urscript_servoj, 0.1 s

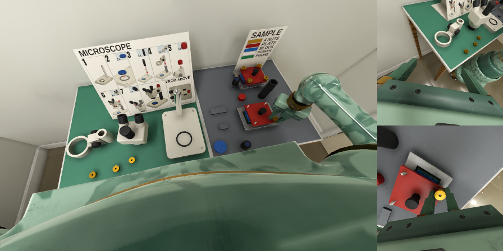R joints -16 55 11 118 92 -114 99, 304 -440 58, 0 0 -100, -71 -70 0, 25. L joints -60 49 60 84 153 -94 111, 201 590 148, 53 -52 -67, -71 -71 -1, 110. Torso joints 345. Base. Camera 121 -11 575, 39 -8 -92, -19 -98 0
servoj([-0.2764, 0.9528, 0.1941, 2.0609, 1.6028, -1.9858, 1.7324]) # right
rq_move(198) # right
servoj([-1.0520, 0.8611, 1.0542, 1.4733, 2.6770, -1.6321, 1.9375]) # left
rq_move(0) # left
set_torso([0.345])
set_base([0.000, 0.000, 0.0000])

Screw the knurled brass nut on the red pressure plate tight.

servoj([-0.2817, 0.9596, 0.1911, 2.0611, 1.6011, -1.9744, 2.1846]) # right
rq_move(254) # right
servoj([-1.0507, 0.8614, 1.0526, 1.4717, 2.6765, -1.6319, 1.9361]) # left
set_base([0.000, 0.000, 0.0002])
